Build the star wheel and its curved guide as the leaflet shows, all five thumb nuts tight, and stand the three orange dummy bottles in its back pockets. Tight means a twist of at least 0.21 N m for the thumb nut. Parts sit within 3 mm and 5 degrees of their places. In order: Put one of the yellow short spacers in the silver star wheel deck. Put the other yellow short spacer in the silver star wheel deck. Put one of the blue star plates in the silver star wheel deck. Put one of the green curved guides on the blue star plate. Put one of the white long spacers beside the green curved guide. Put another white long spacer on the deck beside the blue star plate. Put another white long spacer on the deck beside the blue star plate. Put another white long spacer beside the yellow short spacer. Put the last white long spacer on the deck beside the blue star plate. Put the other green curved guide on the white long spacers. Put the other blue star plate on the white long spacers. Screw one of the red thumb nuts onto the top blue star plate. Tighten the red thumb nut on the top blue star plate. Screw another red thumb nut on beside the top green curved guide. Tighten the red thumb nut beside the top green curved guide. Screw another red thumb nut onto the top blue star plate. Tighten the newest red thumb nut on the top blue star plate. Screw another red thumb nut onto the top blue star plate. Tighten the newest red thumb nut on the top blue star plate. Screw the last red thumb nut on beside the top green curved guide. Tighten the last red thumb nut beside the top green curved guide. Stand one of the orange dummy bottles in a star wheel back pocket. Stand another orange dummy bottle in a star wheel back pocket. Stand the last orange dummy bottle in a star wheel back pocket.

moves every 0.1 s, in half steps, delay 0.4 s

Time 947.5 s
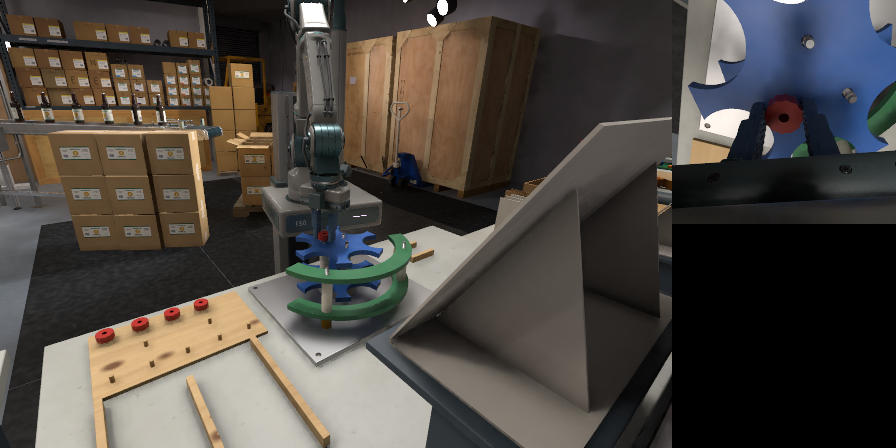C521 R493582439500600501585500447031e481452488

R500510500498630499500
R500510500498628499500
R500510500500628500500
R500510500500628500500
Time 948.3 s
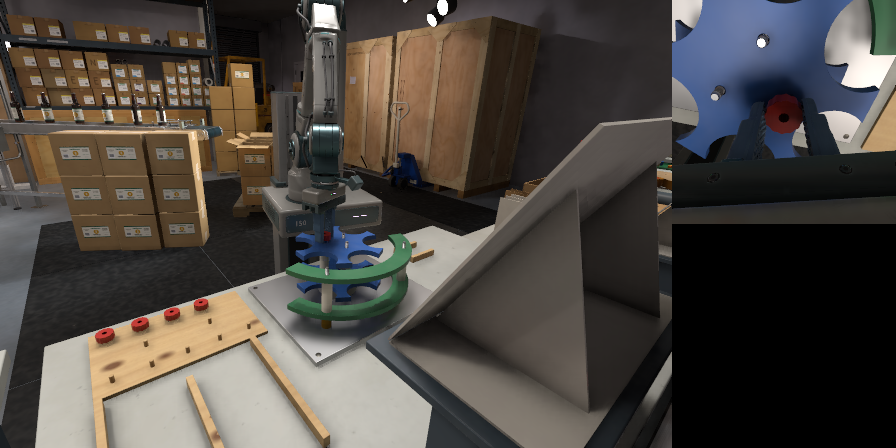C521 R493583439500600501434501425031e489452489

R500510500501628498500e532506502
R500510500501628498500
R500510500500628500500
R500510500500628500500
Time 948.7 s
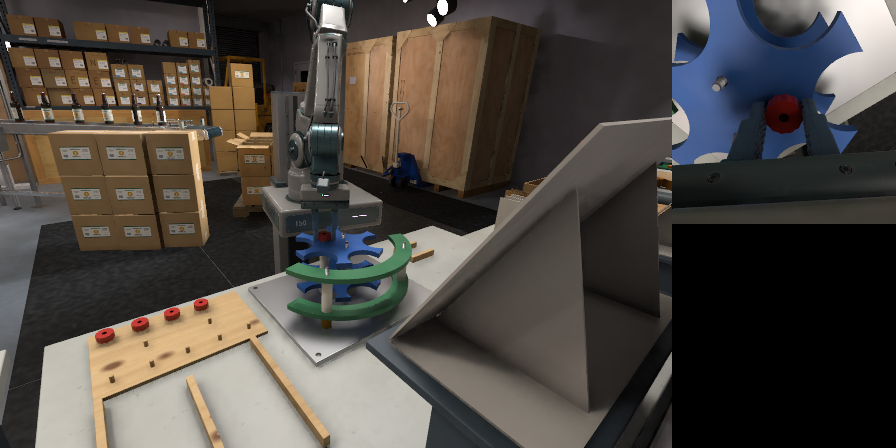C521 R493583439500600501400500505031e494453490

R500510500500628500500
R499510502500630500500
R499510502500630500500
R499510502500628500500
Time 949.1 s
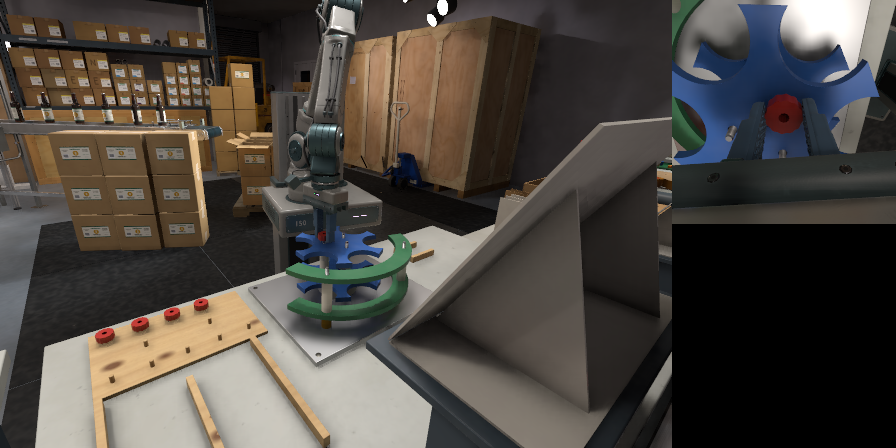C521 R493583439500600501441499581031e501454491

R499510502500628500500
R499510502500628500500
R499510502500620500500e561526504
R499510502500578500500
